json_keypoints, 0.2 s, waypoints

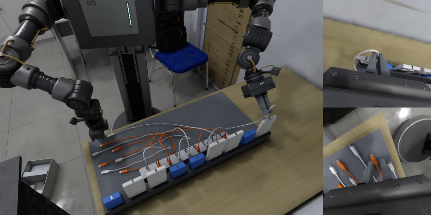R 469 -91 794, 0 0 -100, -99 -15 0, 20. L 509 577 957, 71 28 -65, 37 -93 0, 7. Base. Camera 975 181 1529, -68 0 -74, 5 100 -5
{"right": {"points": [469.5, -90.9, 913.6, 489.0, -87.8, 793.6, 449.7, -93.9, 793.6]}, "left": {"points": [424.5, 543.6, 1035.4, 514.2, 564.6, 957.4, 504.4, 589.5, 957.4]}, "base": [0.0, 0.0, 0.000]}

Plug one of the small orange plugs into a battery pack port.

{"right": {"points": [475.4, -96.3, 910.5, 494.6, -91.7, 790.5, 455.9, -100.9, 790.5]}, "left": {"points": [419.7, 560.5, 1032.1, 508.1, 584.7, 954.1, 500.8, 603.3, 954.1]}}
